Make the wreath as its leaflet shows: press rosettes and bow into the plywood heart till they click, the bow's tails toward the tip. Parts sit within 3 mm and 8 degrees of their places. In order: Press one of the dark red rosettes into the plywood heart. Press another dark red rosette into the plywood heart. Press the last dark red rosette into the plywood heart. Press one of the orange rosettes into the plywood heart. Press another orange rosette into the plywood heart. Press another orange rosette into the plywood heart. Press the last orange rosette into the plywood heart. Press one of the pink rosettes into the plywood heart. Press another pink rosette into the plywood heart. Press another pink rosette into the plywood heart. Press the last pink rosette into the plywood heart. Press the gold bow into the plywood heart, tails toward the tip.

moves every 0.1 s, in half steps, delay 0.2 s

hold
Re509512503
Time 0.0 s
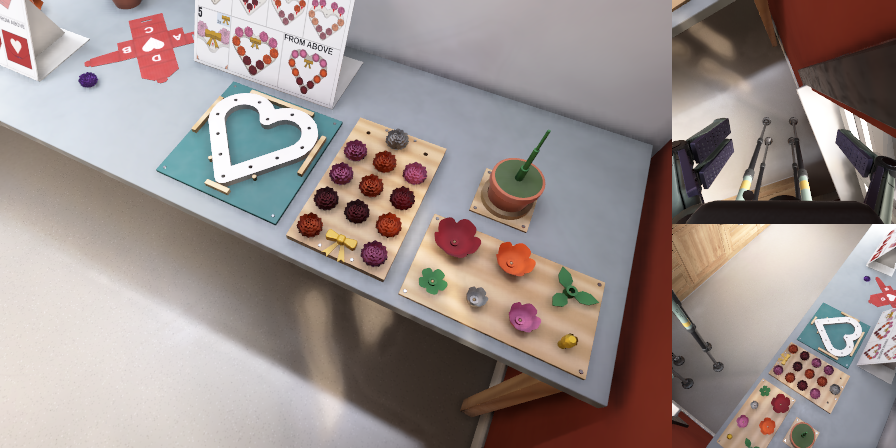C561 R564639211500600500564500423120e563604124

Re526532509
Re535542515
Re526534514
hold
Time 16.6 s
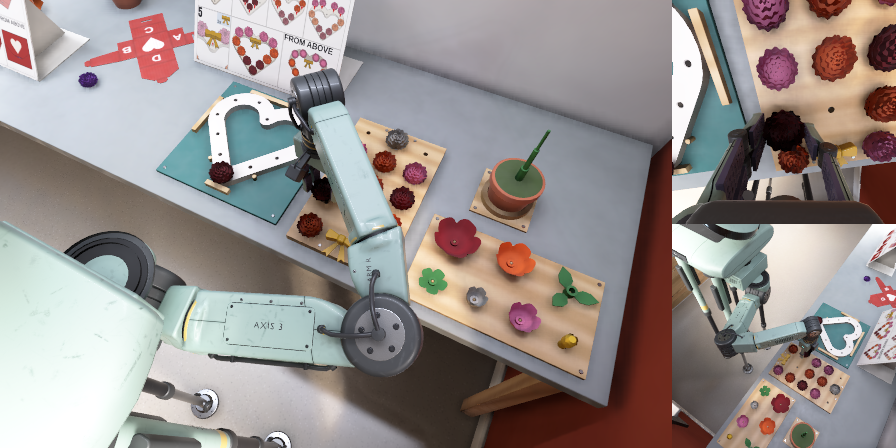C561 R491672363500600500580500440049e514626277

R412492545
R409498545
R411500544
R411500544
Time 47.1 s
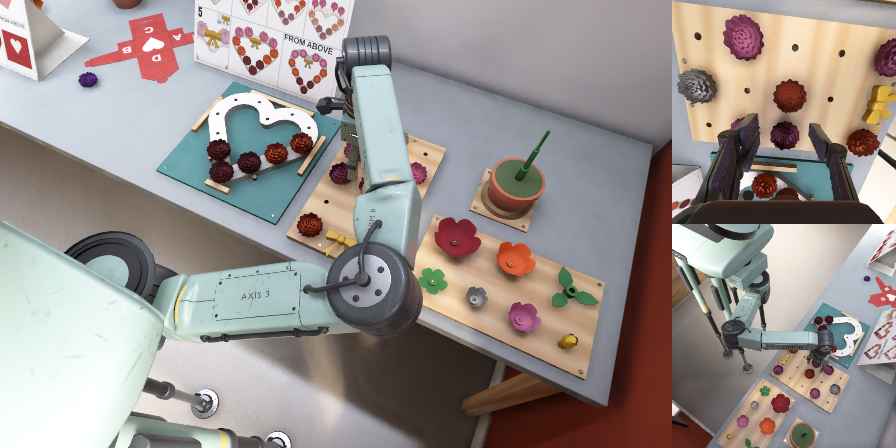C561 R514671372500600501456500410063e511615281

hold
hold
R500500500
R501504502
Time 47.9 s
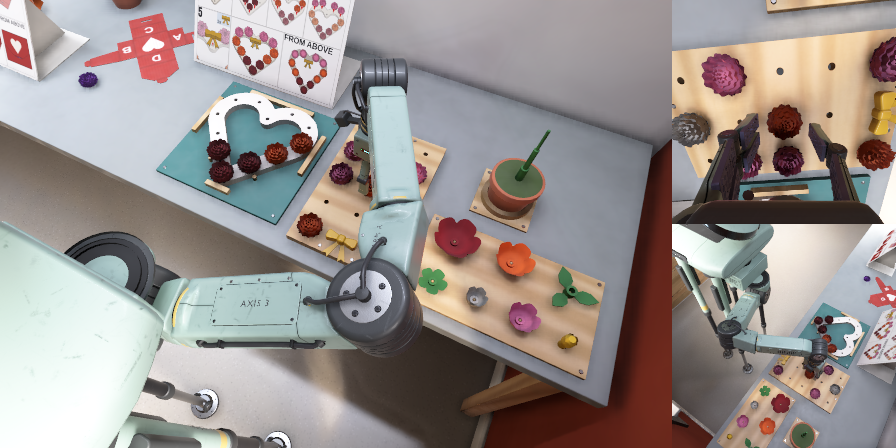C561 R518679370500600500447500415063e512618280

R498518501
R500508500
hold
hold
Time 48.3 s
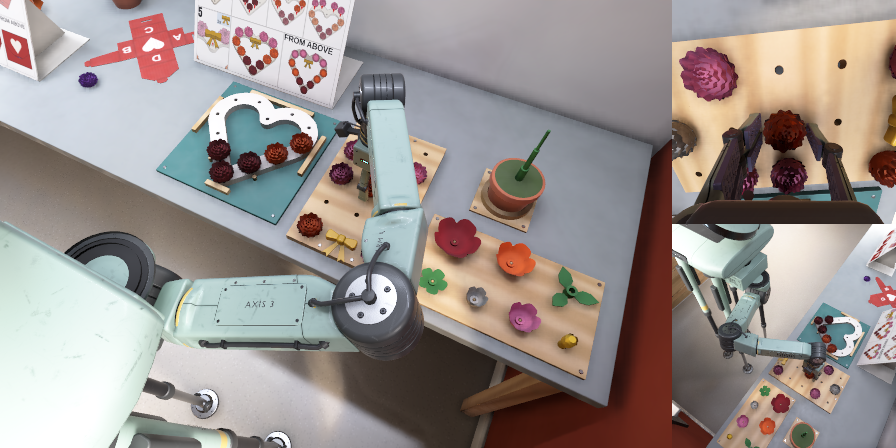C561 R518684370500600500447500415051e513620280

R500478500
R498454501500500500492
R483434507
R464430515500500500504e495480513
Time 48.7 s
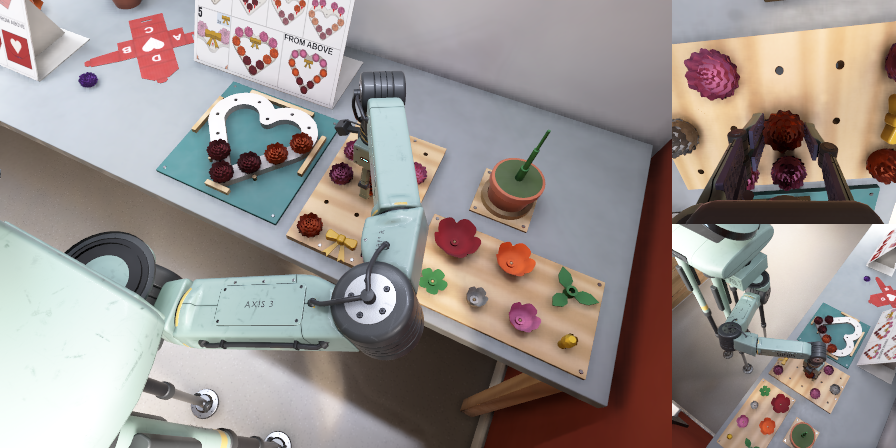C561 R518679370500600500447500415049e512618280

R437450528e503498529
R414478537e503500544
R404494541
R403498542
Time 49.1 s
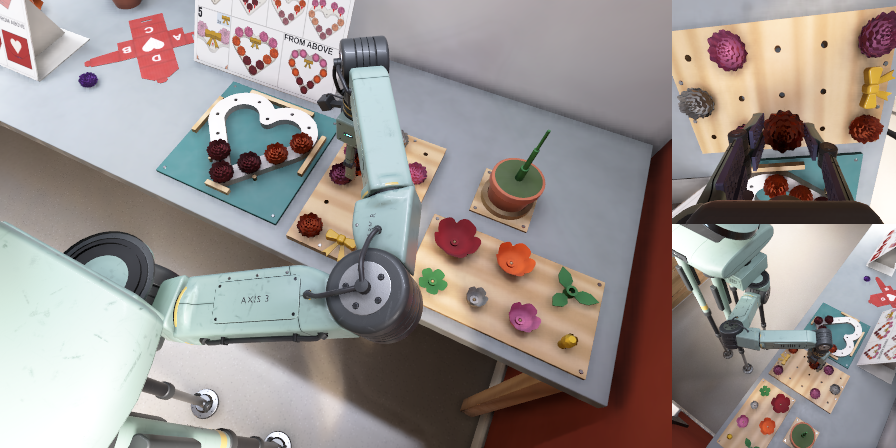C561 R505669376500600500447500415049e512615286

R403500542e500504560
R400500541e503518568
R400500541e496510573
R404500541
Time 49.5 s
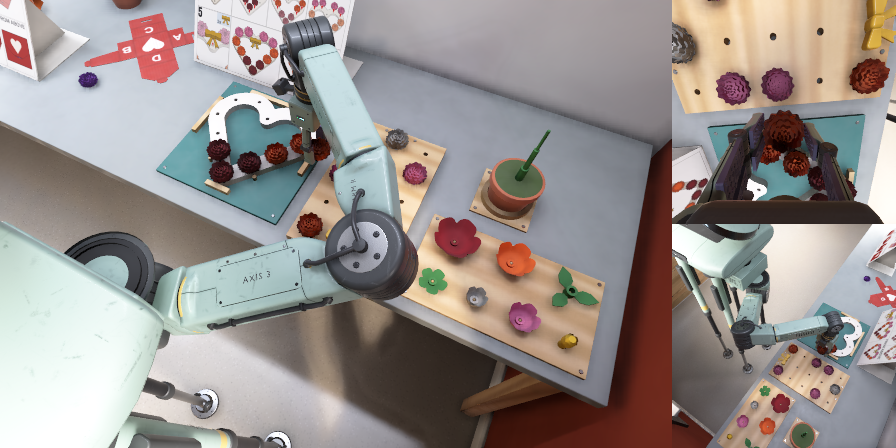C561 R483669385500600500447500415049e511615299

R403500542
R403500542
R403500542e478516585
R404500541e475524587
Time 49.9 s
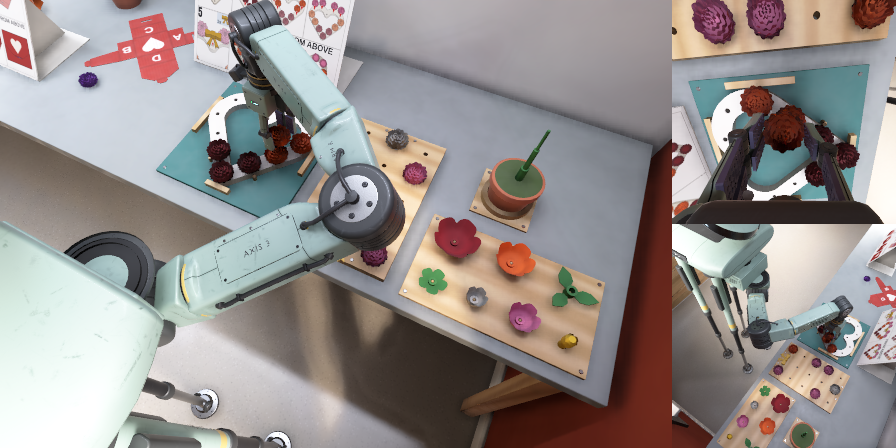C561 R462669394500600500447500415049e507613316

R403502542
R403504539
R406512540
R415524536
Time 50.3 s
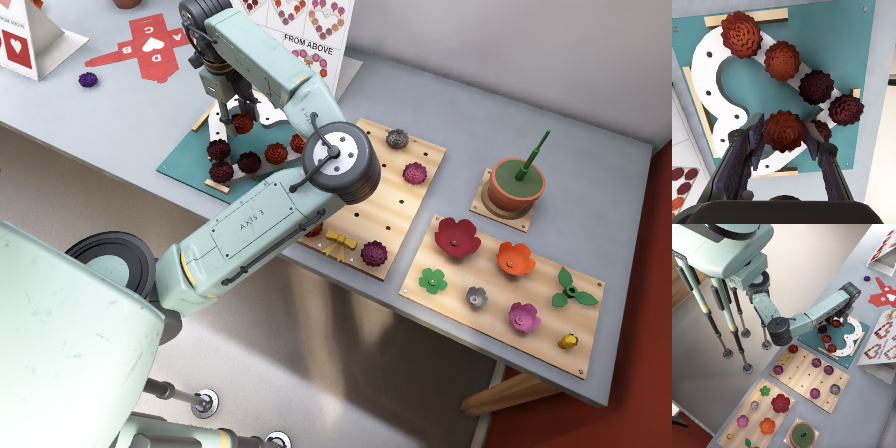C561 R441669403500600500447500415049e499615334

R445534523
R475538510
R495524503
hold
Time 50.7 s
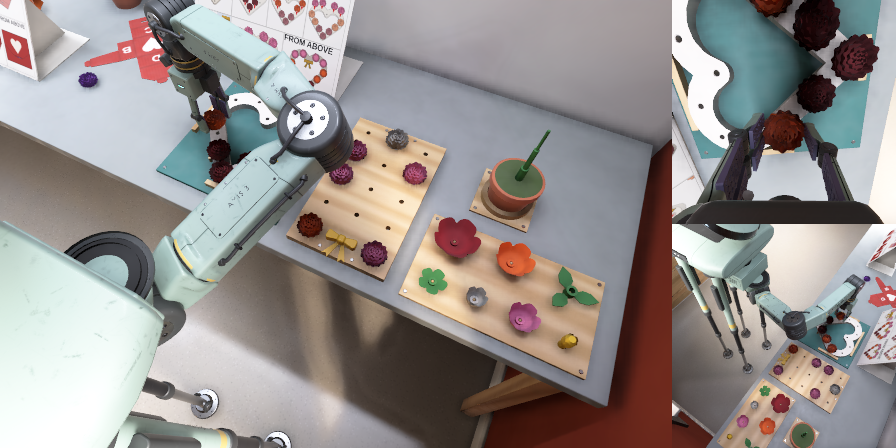C561 R429676409500600500447500415049e493617345

hold
R500500500
hold
R500504500
R500512500
R501518502
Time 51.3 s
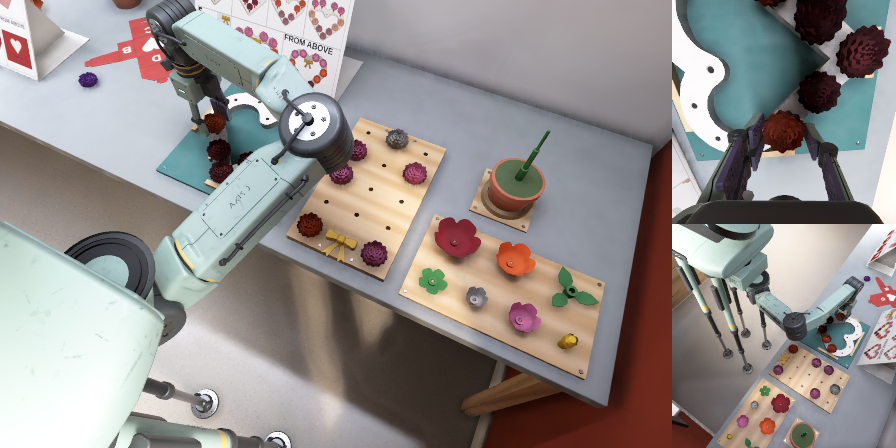C561 R429677409500600500447500415050e493617345

R499520503
R498520501
R500522500
R500522500
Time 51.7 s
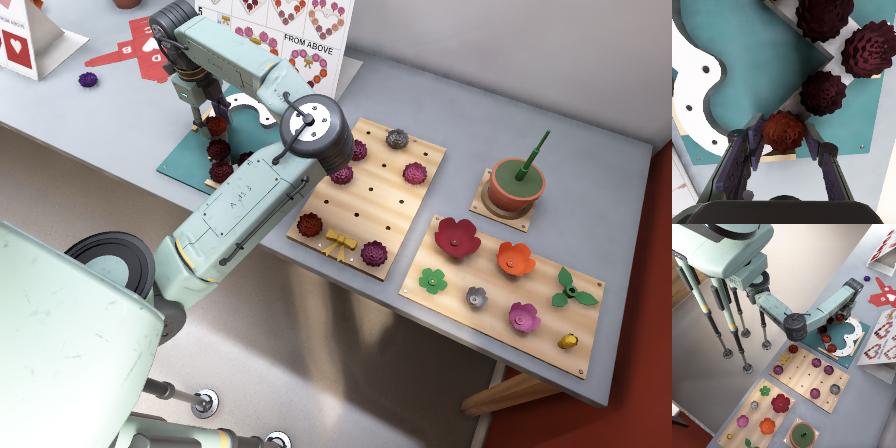C561 R429680409500600500447500415050e493619346

R500524500
R500526500
R501522502
hold
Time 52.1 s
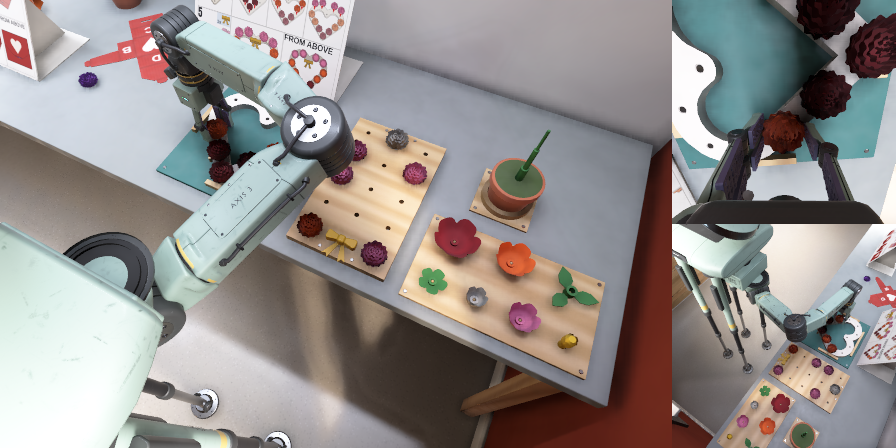C561 R429682409500600501447501415050e493620346

hold
hold
R498508501
R498502501
R499498503
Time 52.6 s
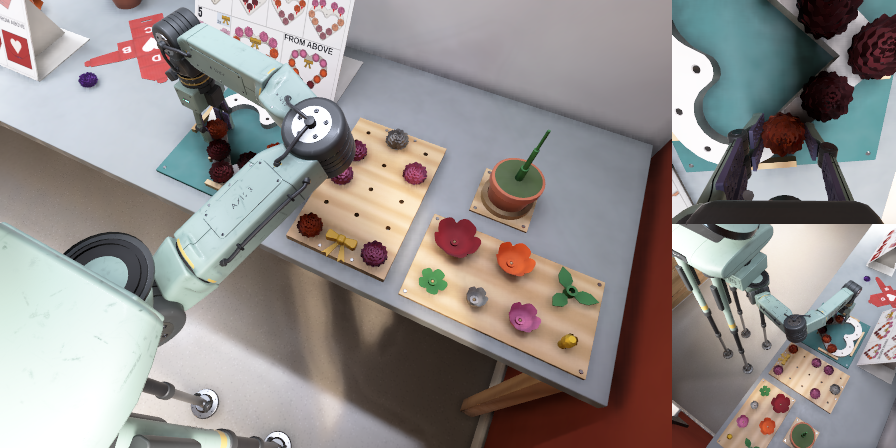C561 R429683409500600500447500415049e494620346

R499494503
hold
hold
hold
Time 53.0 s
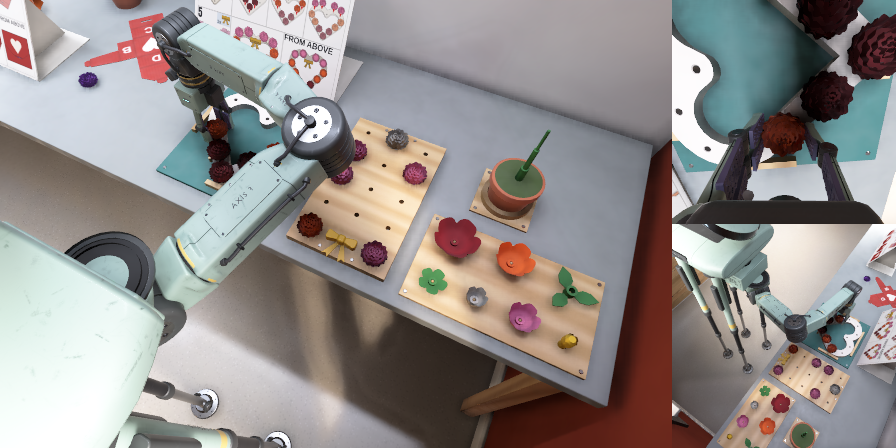C561 R429683409500600500447500415049e493620346

R498500501
R500504500502500499511
hold
hold
hold
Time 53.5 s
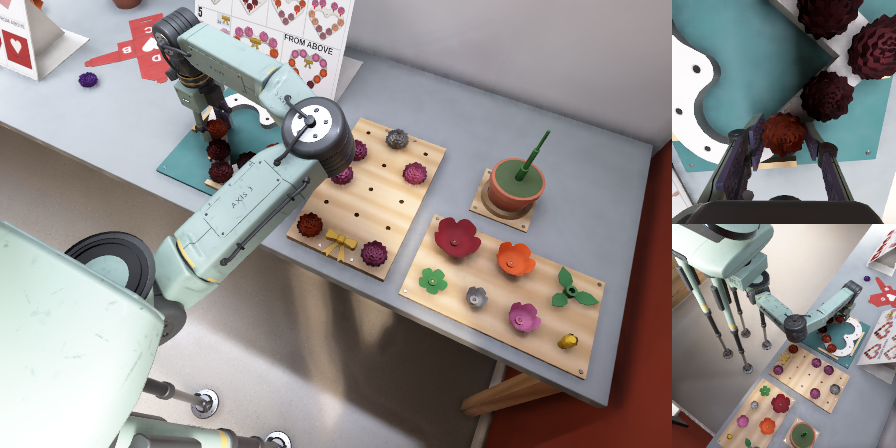C561 R429683409500600500447500415051e493620346

R498496501
R500480500
R503460498
R516444484
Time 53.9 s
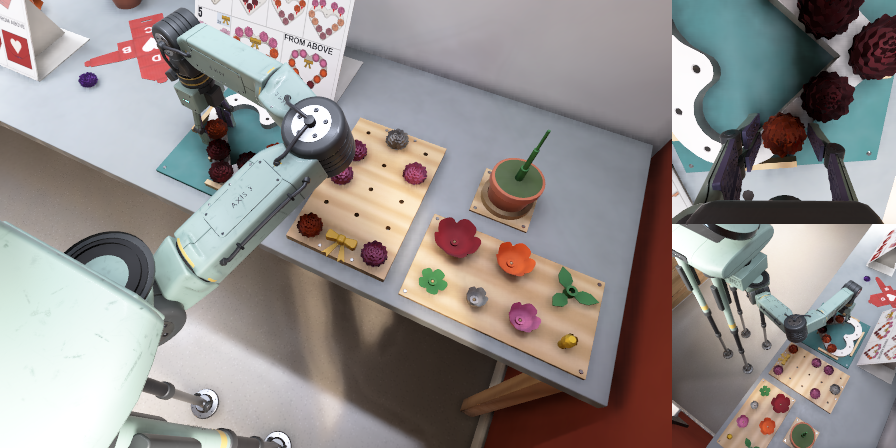C561 R429682409500600500447500415060e493619346

R529440468498502501503
R549458447498504501500
R563482433500504500500
R567496428500504500500
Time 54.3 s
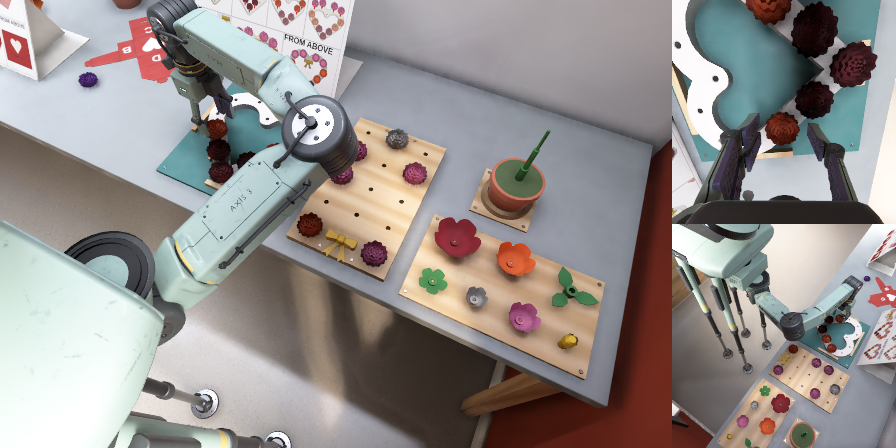C561 R432672405500600500447500415060e495615341

R567500425497506499500
R569502424497506499500
R571502423498506501500
R567500425498508501500
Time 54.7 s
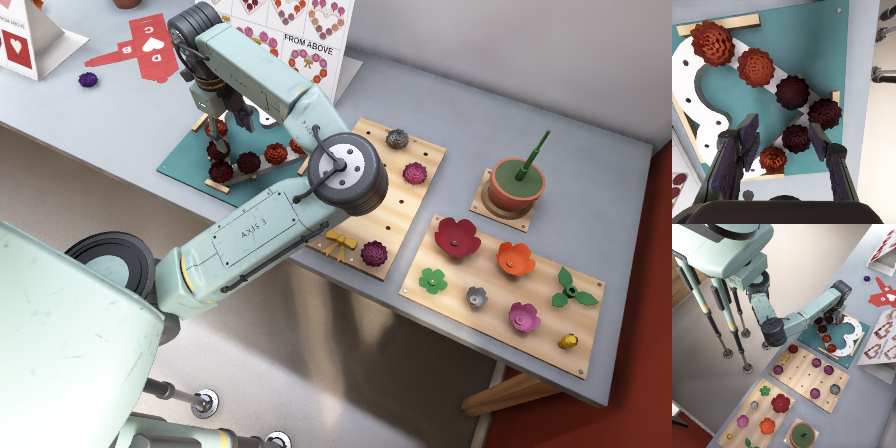C561 R448670388500600501443500418063e508615316

R569500424499508498500
R569502424499506498500
R570502426497506499500
R569502427497506499500
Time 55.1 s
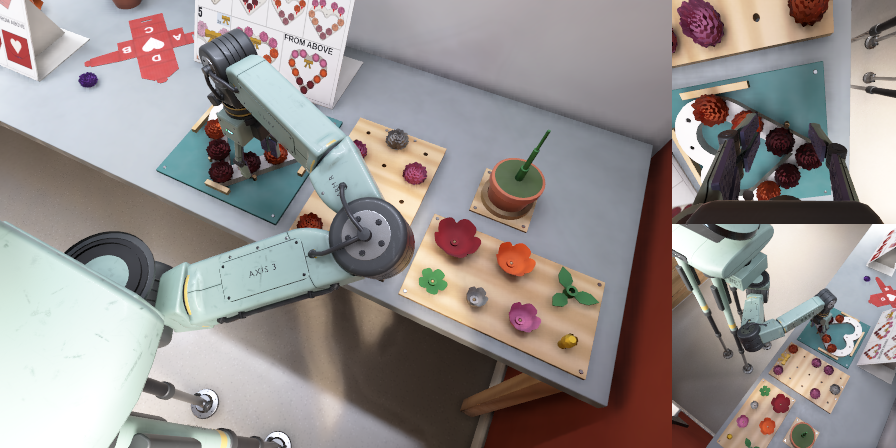C561 R462669372500600501439501421063e513618293

R570502426498506501500
R569506427500506500500
R560514435499506498500e481514409
R542522452e477492431
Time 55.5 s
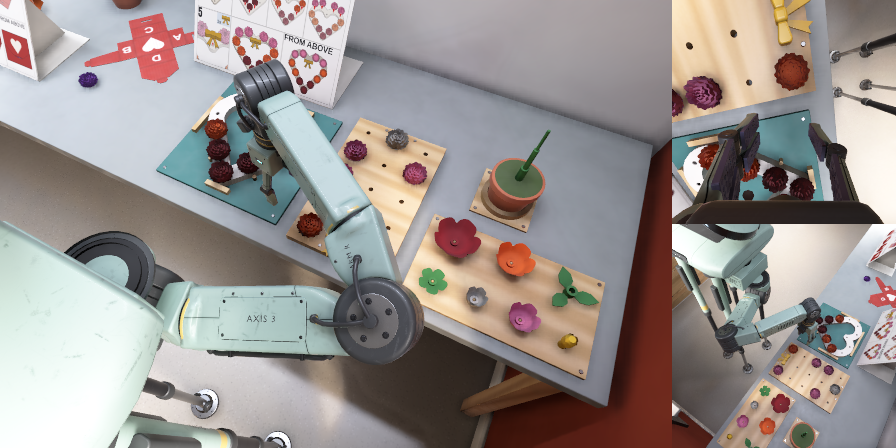C561 R477670355499600501435500424063e512625270

R526526470497502499500e483490458
R511518488
R503506498
hold
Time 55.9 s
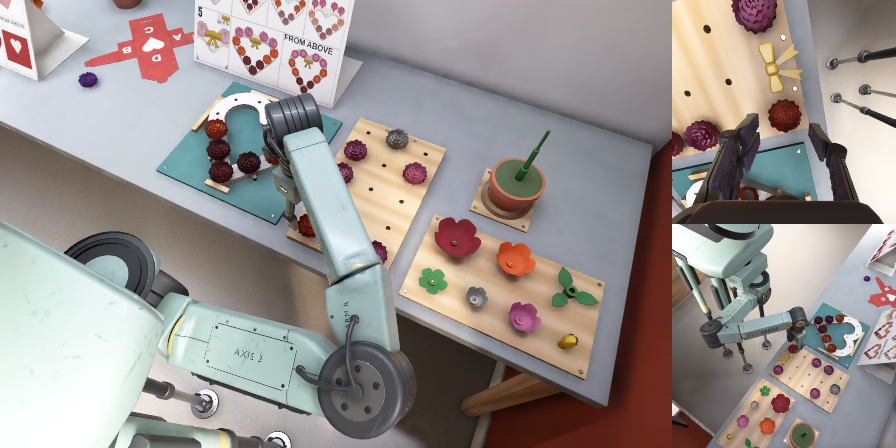C561 R485674346500600500433500425063e509625259

hold
R500522500
R500544500
R500546500
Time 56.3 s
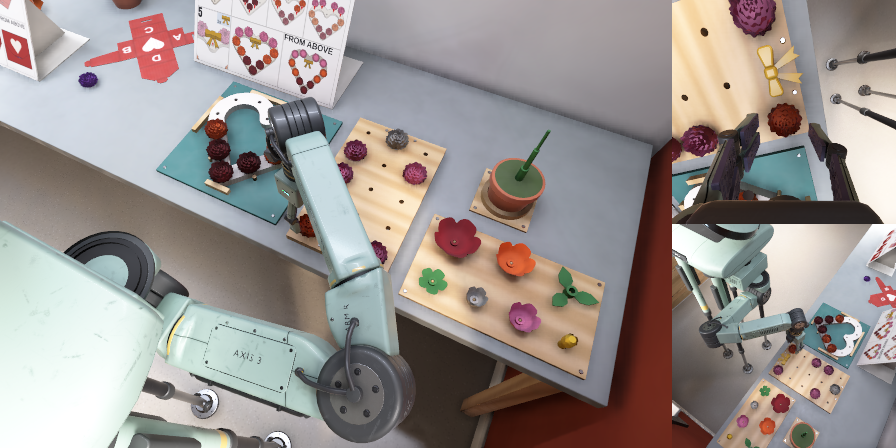C561 R486676346500600500433500425063e509625259

R500532500500500500480
R499518498
R500508500
hold
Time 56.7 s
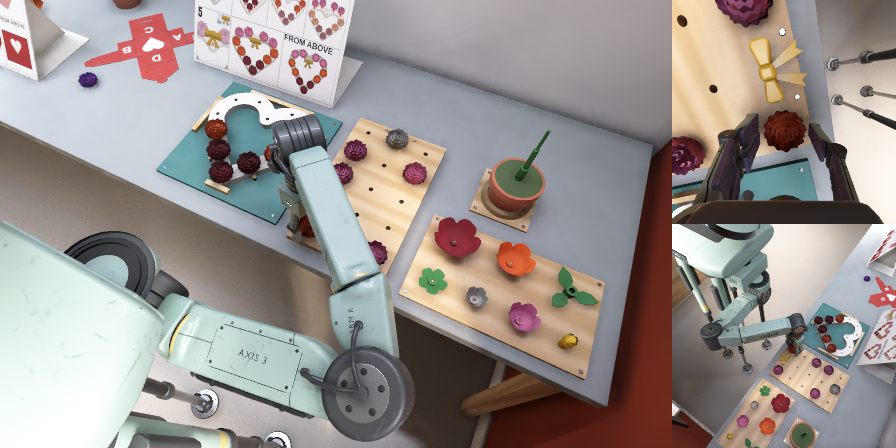C561 R486684346500600500433500425059e510629259

hold
hold
hold
R500500500502500499493
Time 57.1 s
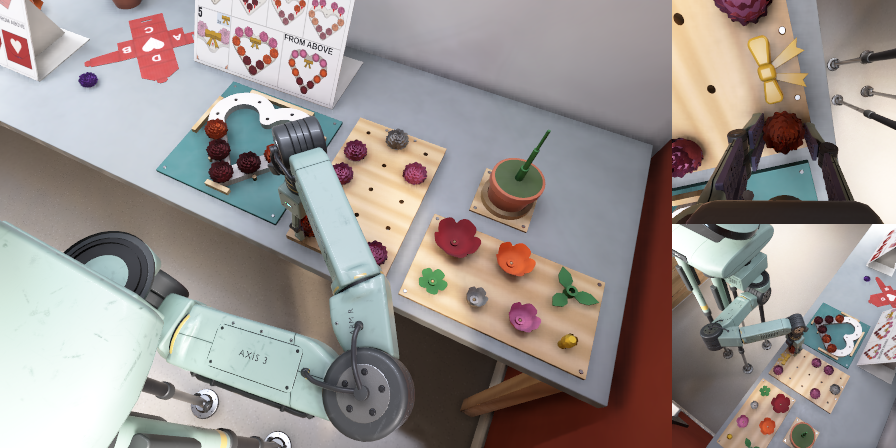C561 R486684346500600500433500425049e510629259

R500500500502500499504
hold
hold
R500478500
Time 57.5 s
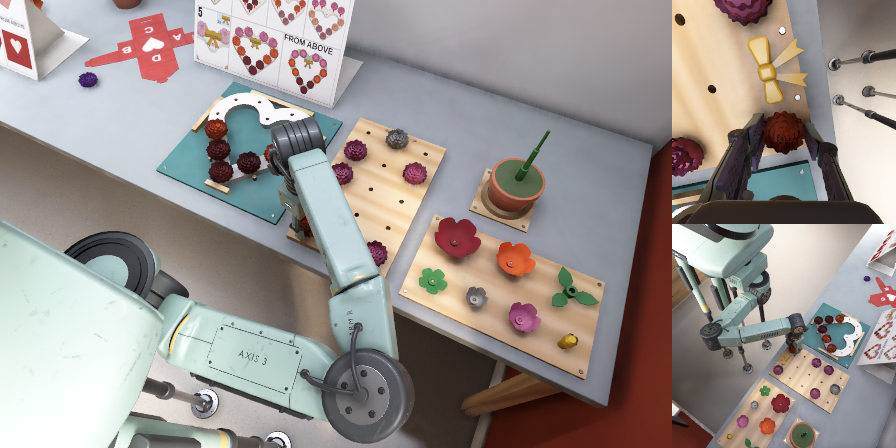C561 R486684346500600500433501425049e510629259

R497454502
R488434515
R475430531
R458452555498500501500
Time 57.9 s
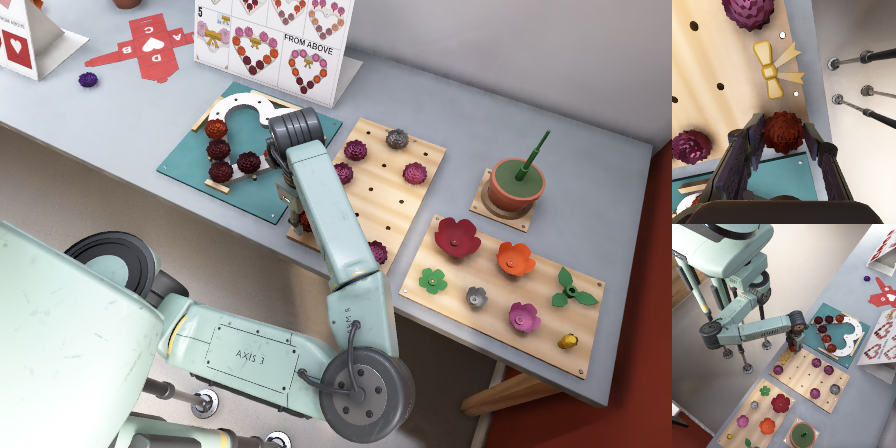C561 R485675347501600501433501425049e509624261

R442478575
R436494584
R434498588
R436500584
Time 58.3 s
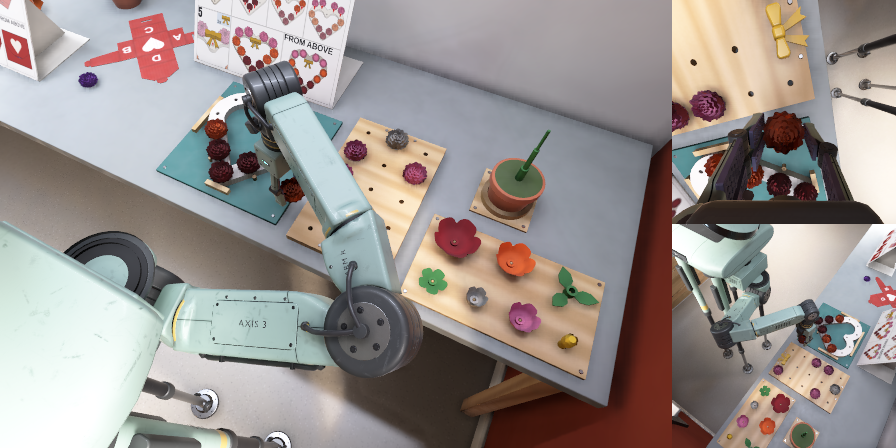C561 R473669362500600499433499425049e511616281

R435500586e498510615
R433500587e492518619
R433502587
R435500586
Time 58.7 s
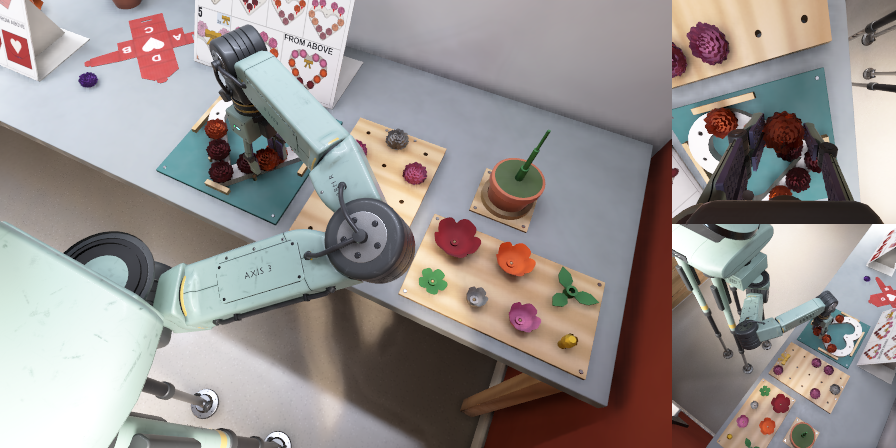C561 R459669381500600499433499425049e510615307

R436500584
R436500584
R436500584
R435500586
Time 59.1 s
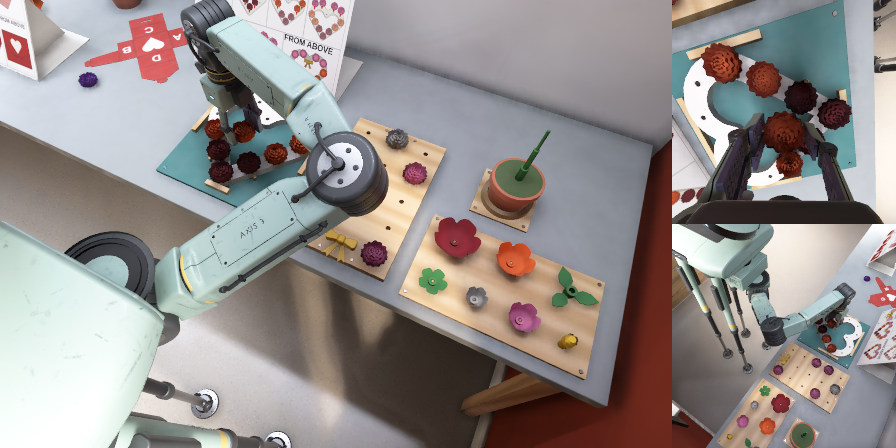C561 R445669399500600499433499425049e501613329

R436504584
R438514583
R444524574
R463534549
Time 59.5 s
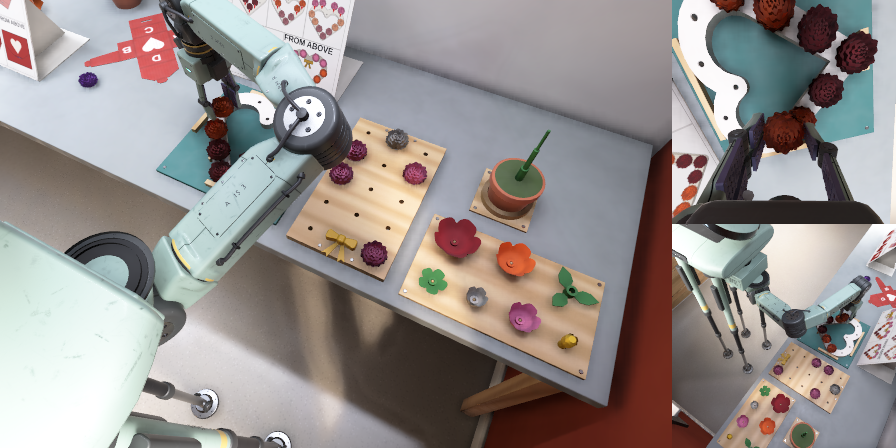C561 R431670417500600499433499425049e488614348

R484538523
R497526507
R501510502
hold
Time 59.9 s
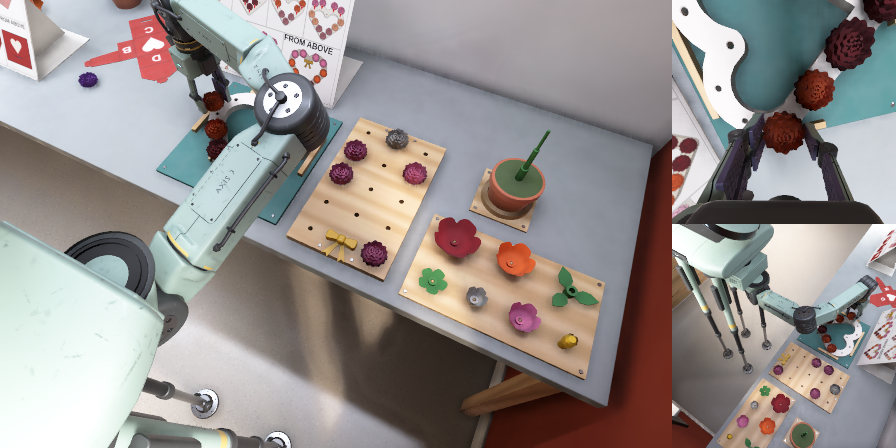C561 R426677424500600500433500425049e484617355

hold
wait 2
R500508500
R500516500
R500520500
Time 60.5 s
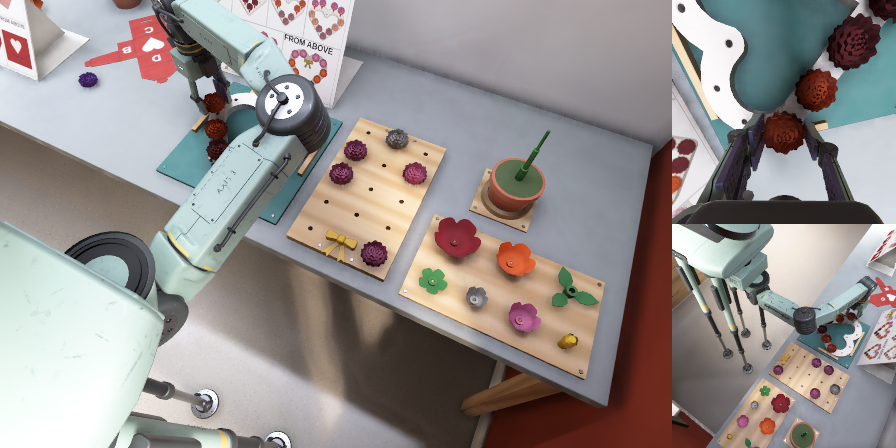C561 R426677424500600500433500425050e484618355

R500520500
R500520500
R500520500
R500518500
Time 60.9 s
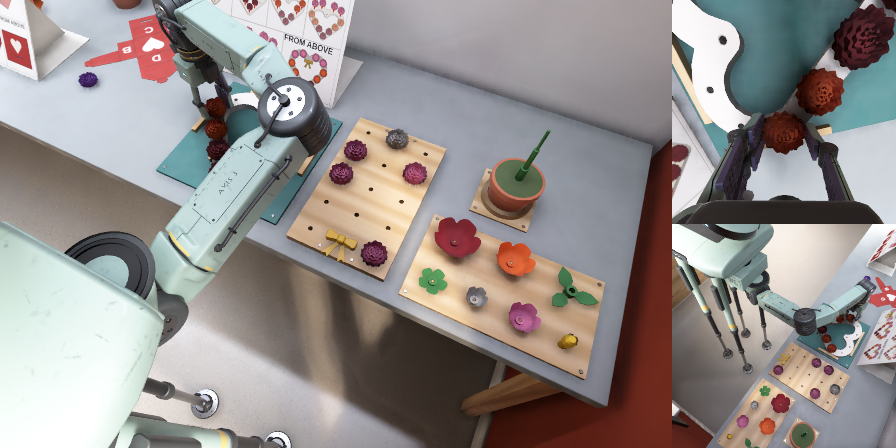C561 R426682424500600500433500425050e484620355

R500524500
hold
R502522499
hold
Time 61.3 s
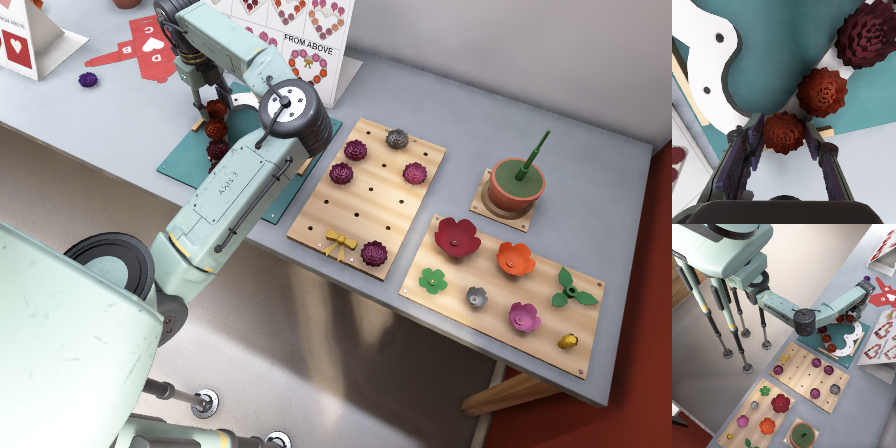C561 R426682424500600501433501425050e485620355

hold
R500510500
R500500500
R500496500
R500494500
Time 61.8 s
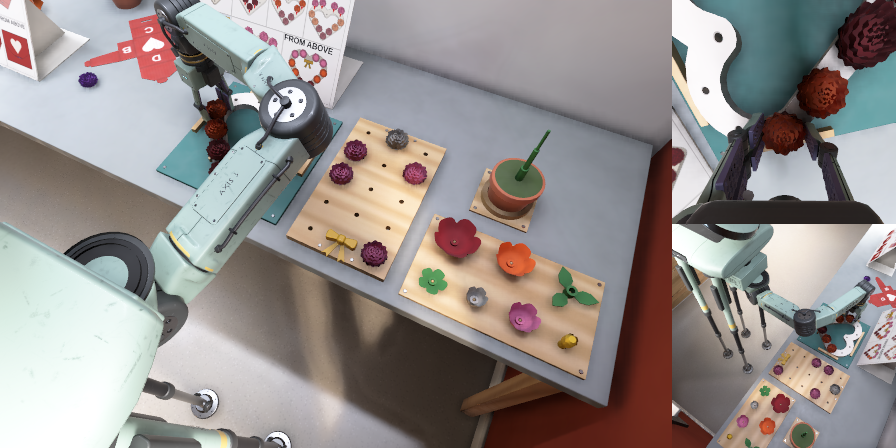C561 R426683424500600500433500425049e485620355

hold
R500496500
hold
hold
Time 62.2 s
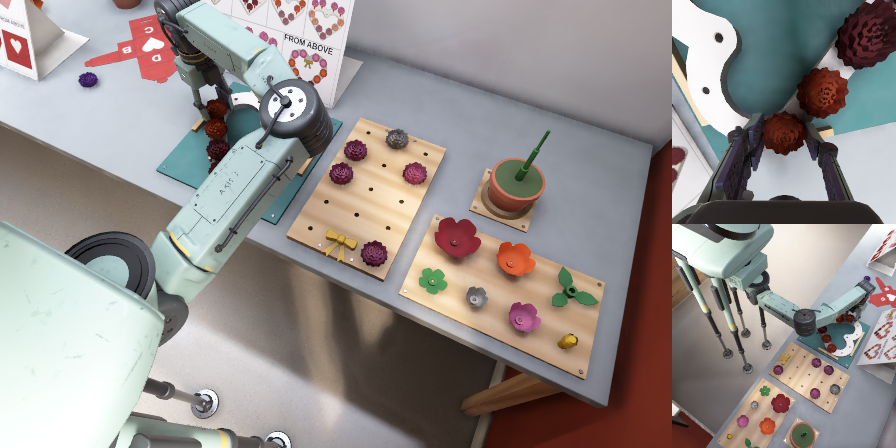C561 R426682424500600500433500425049e485620355

R500502500
R500504500500500500511
R500504500
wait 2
R500498500
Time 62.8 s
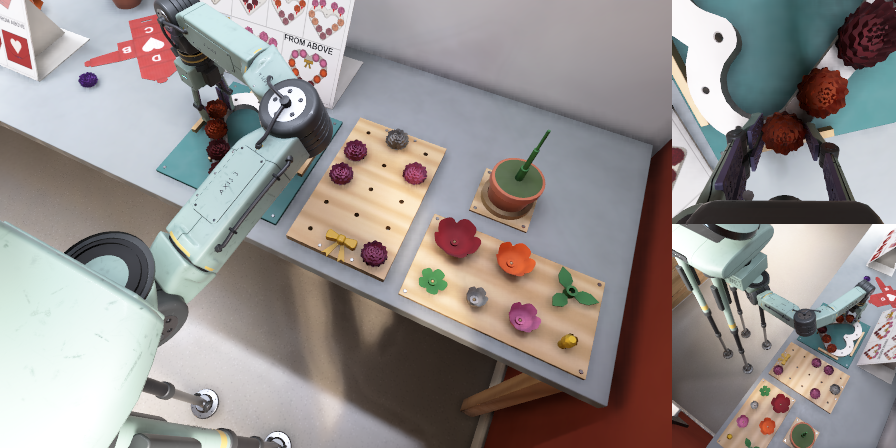C561 R426683424500600500433500425058e485620355

R500478500
R505454497
R521440478
R543444456500502500503
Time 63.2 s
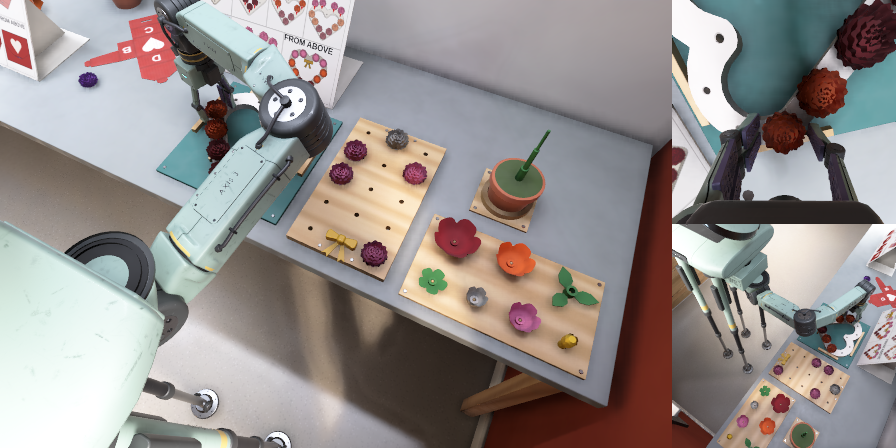C561 R426679424500600500433500425061e484618354

R563464436500504500503
R573486426500506500503
R575498422498506501500
R575502422498506501500
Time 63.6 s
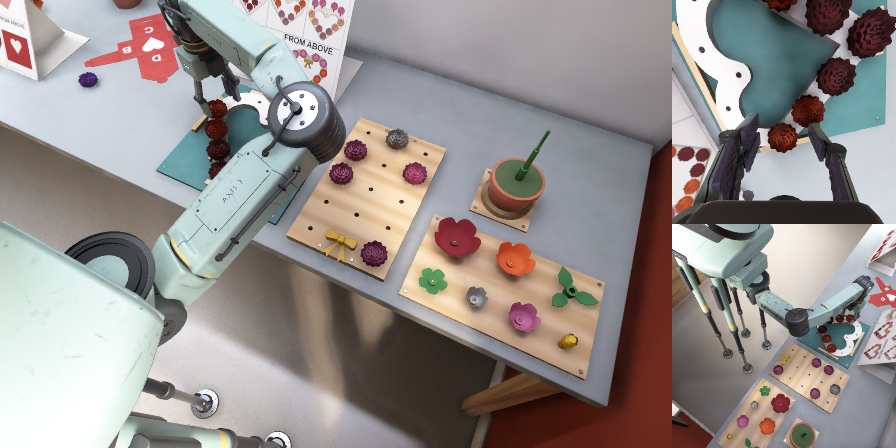C561 R435670416500600501432501426064e491614345

R579502420497506499500
R577500421497506499500
R575502422497506499500
R579502420498506501500
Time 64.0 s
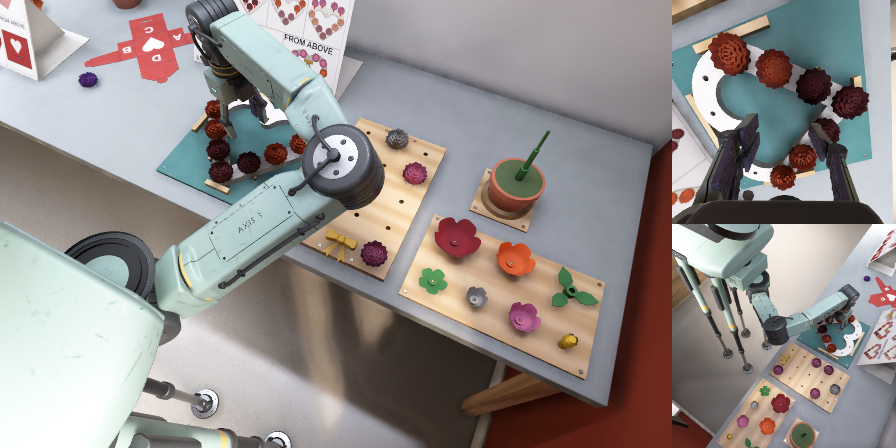C561 R453669396500600501429501430064e506613319

R577500421498508501500
R577500421497508499500
R577502421497508499500
R579502420499508498500
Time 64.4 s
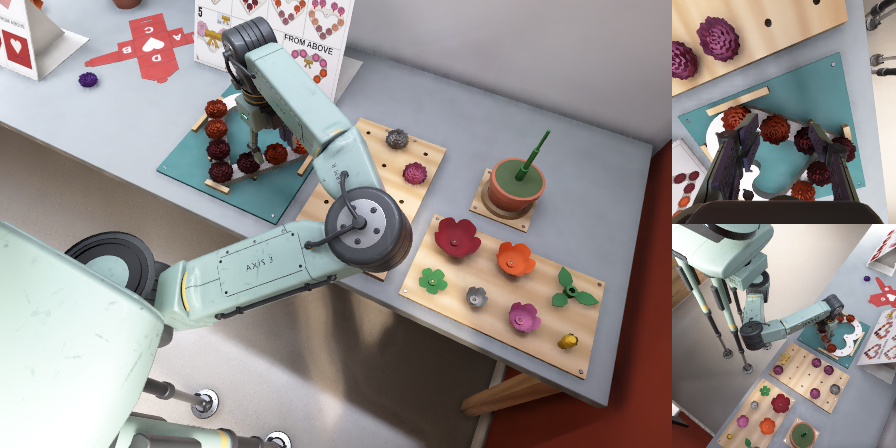C561 R470669379500600501425500434064e512616296

R577500421499508498500
R575500422498506501500
R576500424498506501500
R578502423497506499500
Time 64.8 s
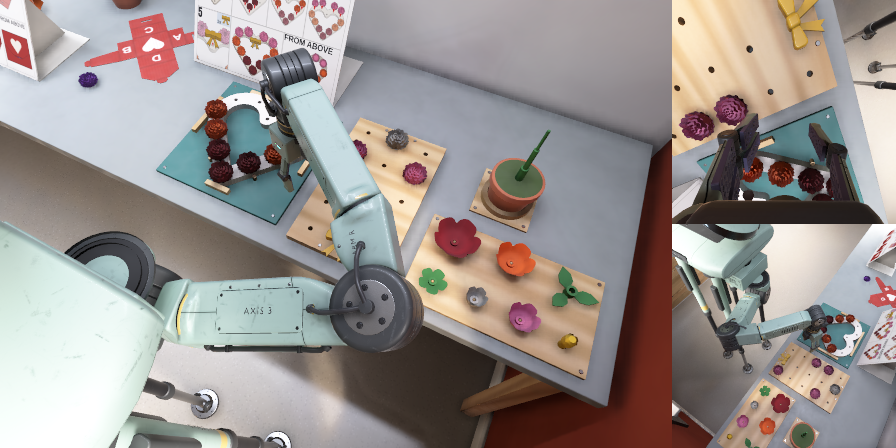C561 R487669361500600501421501438064e511621272

R578500423499506498500
R577500421499506498500e466502419
R575506422499506498500e460488423
R570512428499506498500e466498439
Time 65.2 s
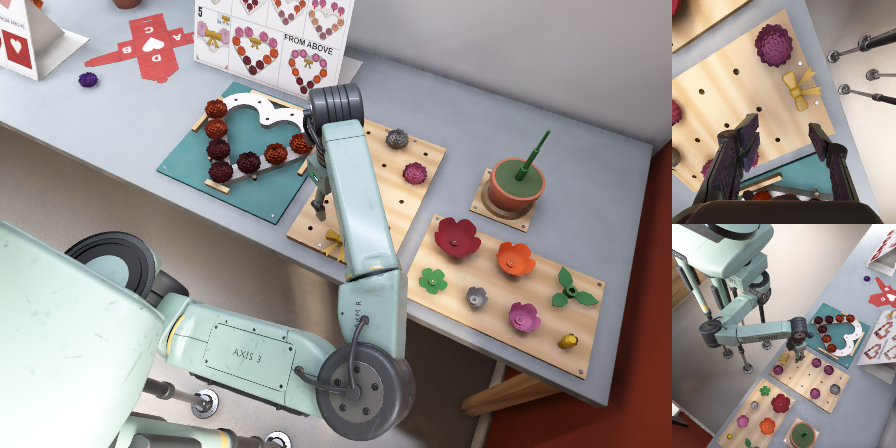C561 R504670344500600501419500442064e506624253

R550522449
R530528470500502500500
R515520487
hold
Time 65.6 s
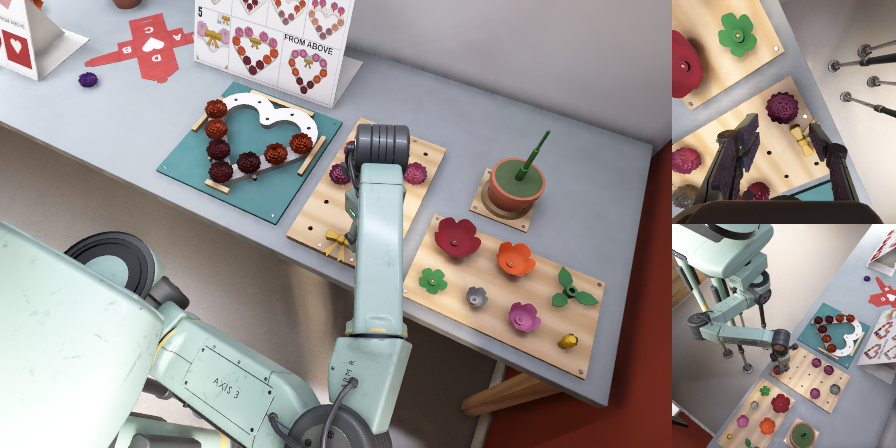C561 R516673331500600501417500445064e501627242

hold
R498522501
R500542500
R500542500
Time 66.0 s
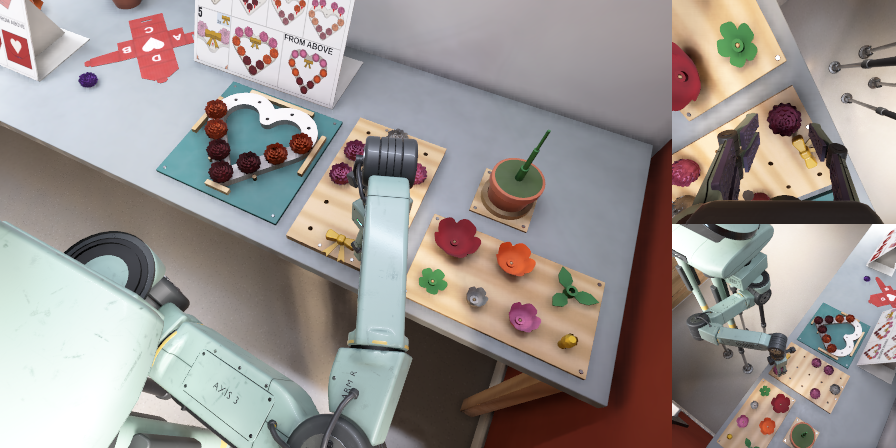C561 R518675330500600501416500445064e501628242

R500532500500502500480
R500520500
R500508500500500500500
R500502500
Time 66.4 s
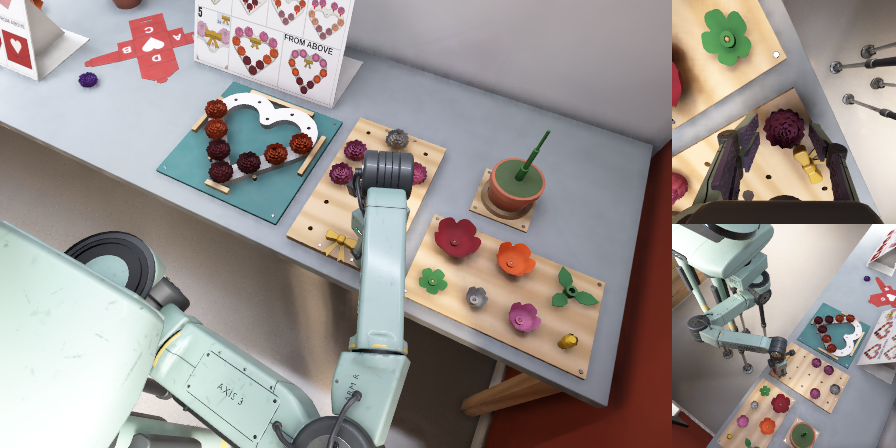C561 R518683330500600500416500445063e501631241

hold
hold
R500500500500500500492
hold
